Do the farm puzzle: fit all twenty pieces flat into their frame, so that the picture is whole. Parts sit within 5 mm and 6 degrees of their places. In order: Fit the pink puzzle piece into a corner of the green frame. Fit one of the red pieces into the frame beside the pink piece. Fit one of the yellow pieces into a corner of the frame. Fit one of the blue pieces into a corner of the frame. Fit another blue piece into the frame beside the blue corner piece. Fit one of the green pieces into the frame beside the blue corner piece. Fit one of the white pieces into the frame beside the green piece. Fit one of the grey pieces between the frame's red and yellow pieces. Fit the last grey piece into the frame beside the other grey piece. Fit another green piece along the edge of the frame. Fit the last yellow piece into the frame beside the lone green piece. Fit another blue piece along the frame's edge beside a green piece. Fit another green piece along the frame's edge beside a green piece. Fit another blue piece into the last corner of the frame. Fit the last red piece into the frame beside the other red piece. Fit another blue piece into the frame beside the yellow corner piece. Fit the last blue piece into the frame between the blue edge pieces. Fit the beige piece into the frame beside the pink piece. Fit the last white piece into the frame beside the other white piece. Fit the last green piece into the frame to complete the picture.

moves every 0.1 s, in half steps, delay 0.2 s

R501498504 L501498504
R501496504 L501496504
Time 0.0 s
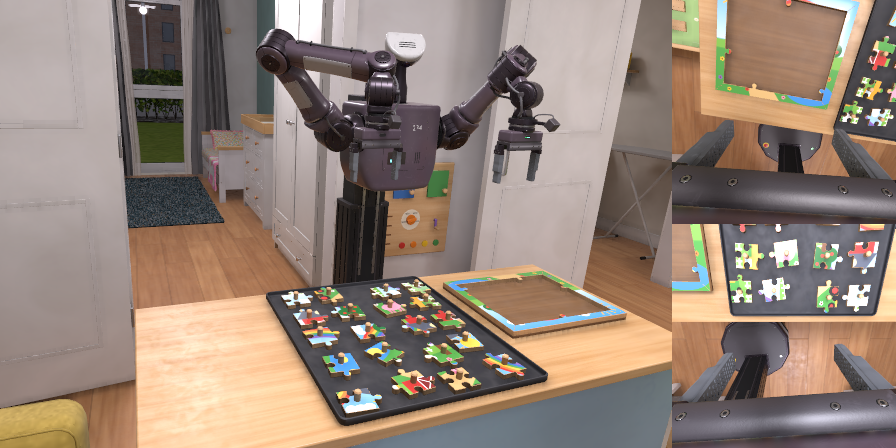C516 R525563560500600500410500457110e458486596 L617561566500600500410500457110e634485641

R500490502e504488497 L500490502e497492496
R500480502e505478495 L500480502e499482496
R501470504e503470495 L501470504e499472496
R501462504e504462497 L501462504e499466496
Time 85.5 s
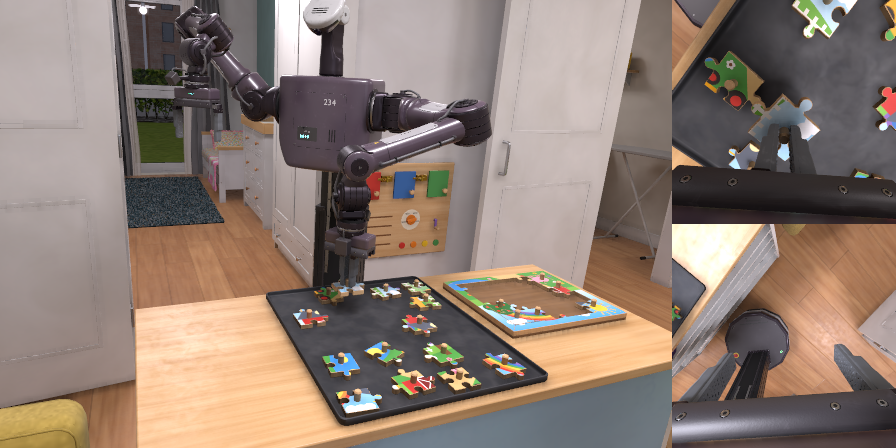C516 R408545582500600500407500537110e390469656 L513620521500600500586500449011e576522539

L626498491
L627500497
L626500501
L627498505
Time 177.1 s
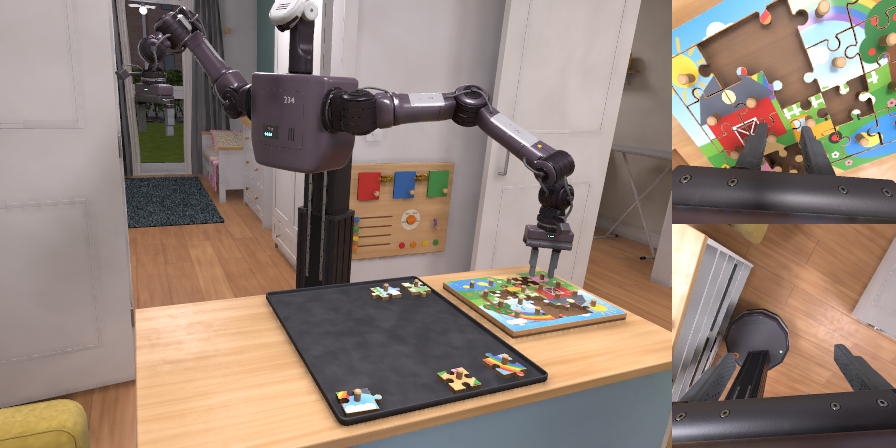C516 R374544598499600500420500561110e374468672 L636620547499600500402499518036e588514593

B528482441
B524485450
B517490464
B508495482
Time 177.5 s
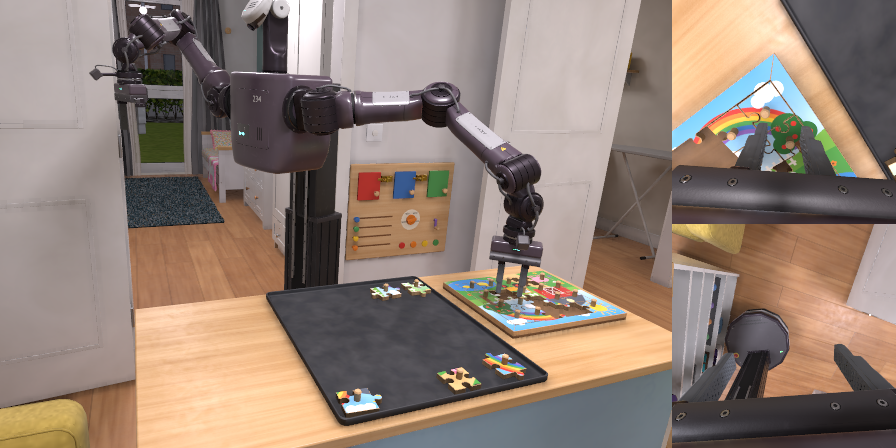C516 R352545612501600500433500574110e369468686 L602619514500600500407500536036e565514570

hold
hold
hold
hold
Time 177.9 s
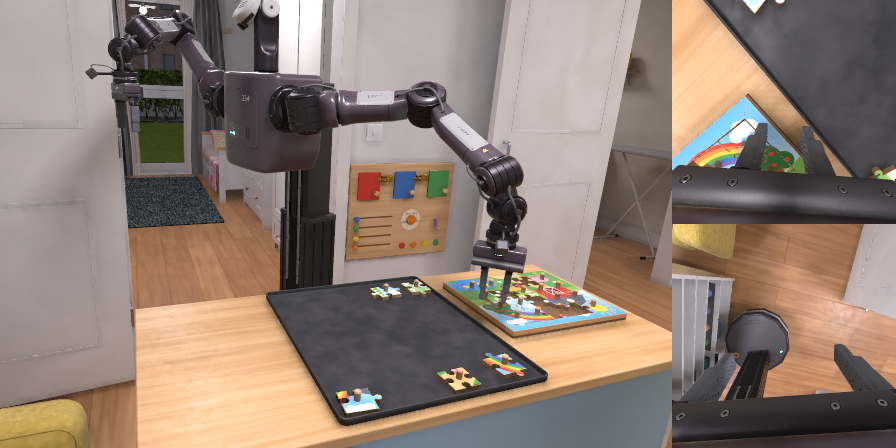C516 R349545618500600500436500577110e368468691 L593620508500600500408500540036e555515561

hold
hold
hold
hold
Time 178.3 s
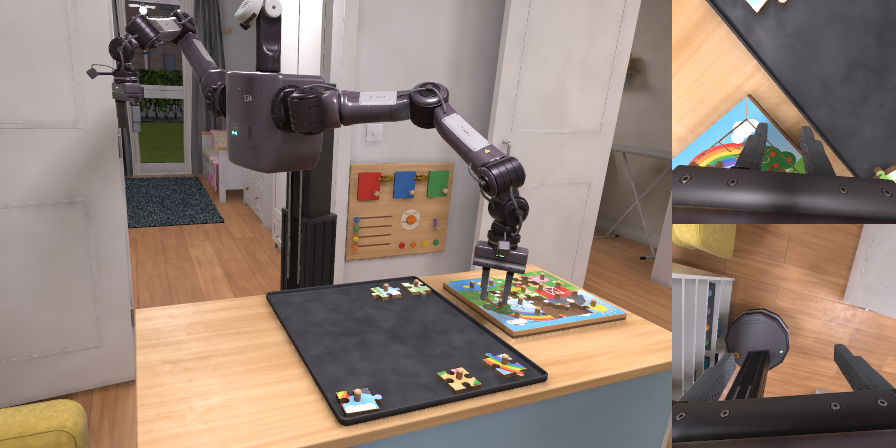C516 R349545617500600500436500577110e368468691 L593620507500600500408500540036e556514562

hold
L484498487
L465498469
L448498454
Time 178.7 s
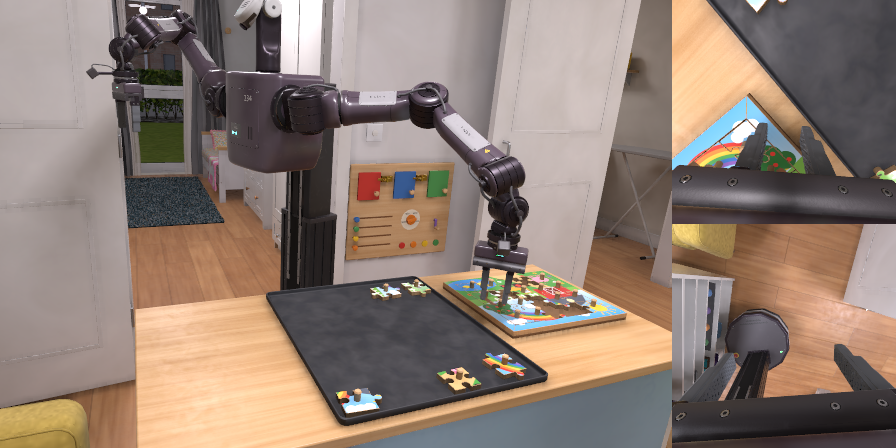C516 R349545617500600500436500577110e368468691 L593620507499600500408499540036e555514561

L436500442
L421500430
L412500419
L407500416
